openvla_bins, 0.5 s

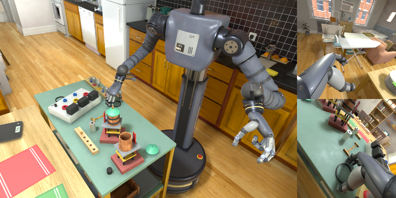R -218 26 1329, -6 83 56, -46 47 -75, 84, tips 15 -3 124, 21 96 125, 4 95 125, -12 96 122, -28 96 106. L 326 170 651, -59 81 -2, -65 -46 60, 69, tips 15 -5 125, 23 -89 125, 6 -89 126, -10 -40 66, -21 -39 60. Base. Camera 1547, 6 -82 -57

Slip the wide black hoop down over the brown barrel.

128 128 127 128 128 128 165 128 136 128 128 121 129 128 122 128 128 120 128 128 122 130 128 128 128 128 128 128 185 128 128 128 128 128 128 128 128 128 128 128 128 128 128 128 128 128 128
